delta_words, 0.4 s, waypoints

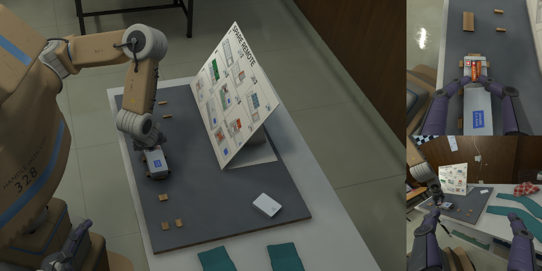R -160 945 540, 66 31 68, 65 21 -73, 126, tips 0 -74 146, 0 74 147. L -106 1146 1033, -1 84 54, 94 -18 29, 13, tips 0 15 146, 0 -14 147. Base. Camera 2006, 4 73 69, 100 -5 0

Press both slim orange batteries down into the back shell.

R right 0 tipaway 0 L right 1 up 8 away 10 tipnear 3 tipleft 9 open 1t500499500i500500500 B500500500
